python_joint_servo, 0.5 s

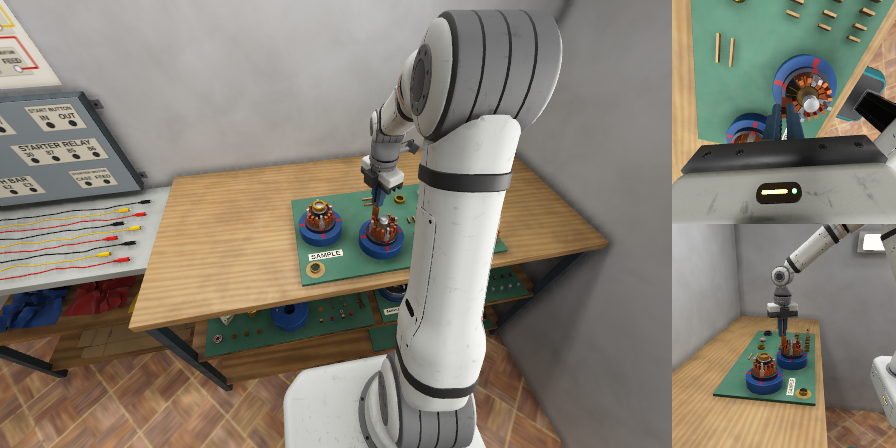R joints 9 20 110 0 50 58, 535 -73 150, 0 -1 -100, -92 -40 0, 6. Torso joints 451. Base. Camera 1 137 680, 66 -11 -74, -17 -99 0
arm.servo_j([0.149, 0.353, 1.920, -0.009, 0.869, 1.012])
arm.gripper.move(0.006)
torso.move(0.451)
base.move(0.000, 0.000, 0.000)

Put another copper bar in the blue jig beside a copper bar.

arm.servo_j([0.156, 0.386, 1.969, -0.010, 0.786, 1.006])
arm.gripper.move(0.001)
